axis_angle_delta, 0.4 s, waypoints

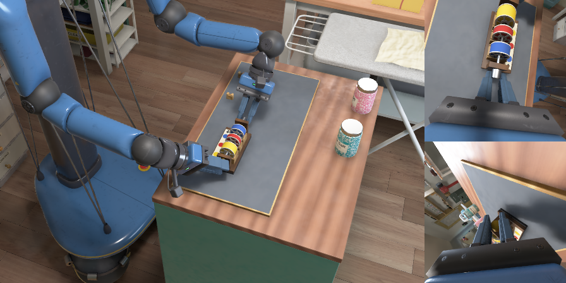R 550 -60 56, 57 61 -55, -63 -11 -77, 20. L 514 134 56, -4 -52 -85, -97 -18 15, 18. Base. Camera 974 -796 1069, -36 58 -73, 85 52 0

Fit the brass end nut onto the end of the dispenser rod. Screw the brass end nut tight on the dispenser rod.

right position: 0.0 -0.1 -0.2; rotation: -0.18 0.98 0.00 40.7; gripper: 1.2
left position: 0.2 -0.1 -0.1; rotation: 0.18 -0.98 -0.01 41.9; gripper: 1.0
base: 0.0 0.0 0.0
